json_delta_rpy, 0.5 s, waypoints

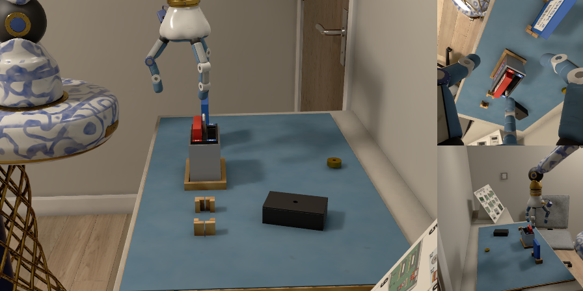R 429 -26 174, 0 1 -100, 96 29 1, 94, tips 0 -55 146, 48 27 147, -48 27 147. Camera 777 -1006 471, -26 89 -38, 96 28 -2

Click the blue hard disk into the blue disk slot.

{"arm": {"position": {"x": -29.5, "y": 96.9, "z": -17.0}, "rotation": {"roll": 0.1, "pitch": 0.4, "yaw": -0.5}, "grip": 0.67, "thumb": {"thumb_x": 0.0, "thumb_y": -0.5, "thumb_z": 0.0}, "index": {"index_x": 0.8, "index_y": 0.3, "index_z": -0.1}, "middle": {"middle_x": -0.4, "middle_y": 0.4, "middle_z": -0.1}}}
